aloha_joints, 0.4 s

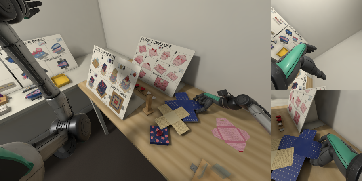R joints 44 36 -37 67 80 -49 1, 617 -192 17, -9 53 -84, 98 18 0, 42, tips 15 8 124, 15 86 125, 6 43 70, -9 41 62, -21 40 57. L joints 48 10 21 133 -6 -85 85, 496 410 529, 99 -16 2, -16 -99 1, 96, tips 15 12 123, 21 -106 124, 4 -106 125, -13 -107 122, -28 -104 102. Torso joints 265. Base. Camera 129 23 525, 71 21 -67, 26 -97 -3
[0.829, 0.176, 0.361, 2.326, -0.103, -1.476, 1.488, 1.00, 0.015, 0.012, 0.123, 0.021, -0.106, 0.124, 0.004, -0.106, 0.125, -0.013, -0.107, 0.122, -0.028, -0.104, 0.102, 0.774, 0.630, -0.650, 1.177, 1.398, -0.859, 0.022, 0.43, 0.015, 0.008, 0.124, 0.015, 0.086, 0.125, 0.006, 0.043, 0.070, -0.009, 0.041, 0.062, -0.021, 0.040, 0.057, 0.265, 0.000, 0.000, 0.000]

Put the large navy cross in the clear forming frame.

[0.829, 0.177, 0.361, 2.326, -0.103, -1.476, 1.488, 1.00, 0.015, 0.012, 0.123, 0.021, -0.106, 0.124, 0.004, -0.106, 0.125, -0.013, -0.107, 0.122, -0.028, -0.104, 0.102, 0.808, 0.619, -0.637, 1.119, 1.421, -0.887, -0.023, 0.41, 0.015, 0.010, 0.124, 0.015, 0.083, 0.125, 0.006, 0.043, 0.072, -0.010, 0.041, 0.064, -0.021, 0.040, 0.058, 0.265, 0.000, 0.000, 0.000]
